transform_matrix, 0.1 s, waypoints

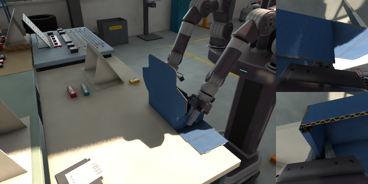R 522 -127 833, 42 3 -91, 0 100 3, 22. L 514 109 825, 52 -1 -85, 1 100 -1, 6. Base. Camera 1014 622 1404, -37 -77 -52, -89 45 -3
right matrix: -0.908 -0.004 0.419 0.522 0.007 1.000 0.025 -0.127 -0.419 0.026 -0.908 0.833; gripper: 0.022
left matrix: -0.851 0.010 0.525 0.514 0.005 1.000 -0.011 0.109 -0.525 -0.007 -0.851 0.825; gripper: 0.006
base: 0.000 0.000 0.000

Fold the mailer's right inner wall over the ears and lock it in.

right matrix: -0.908 -0.002 0.418 0.523 -0.003 1.000 -0.002 -0.131 -0.418 -0.003 -0.908 0.833; gripper: 0.012
left matrix: -0.851 0.001 0.525 0.514 -0.002 1.000 -0.005 0.109 -0.525 -0.005 -0.851 0.824; gripper: 0.000
